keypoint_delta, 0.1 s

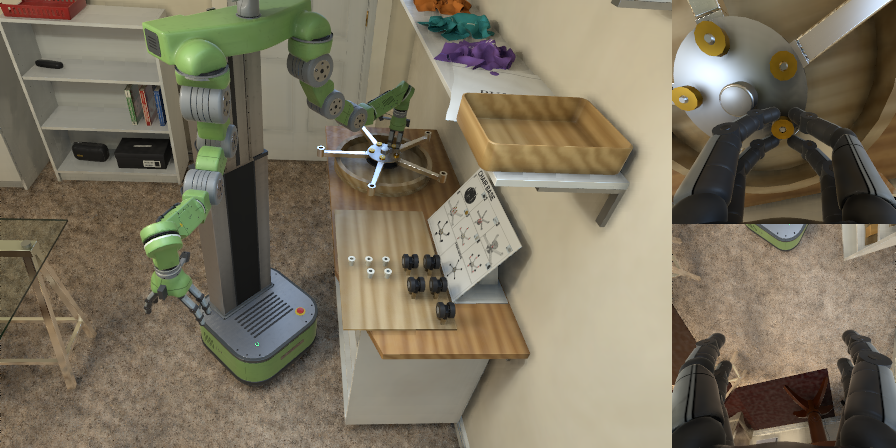R -342 1002 785, 0 100 0, 98 0 -20, 126, tips 18 -74 147, 18 74 147, -18 74 147, -18 -74 147. L 339 1099 1837, 0 100 0, 27 0 96, 8, tips 19 12 147, 18 -12 147, -18 -13 147, -18 12 147. Base. Camera 1978, 5 65 76, 100 -7 0

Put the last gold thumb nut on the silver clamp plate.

R500500500500500500500500500 L501500500485499505514499496t500500500i500501500m500501500r500501500 B500500500
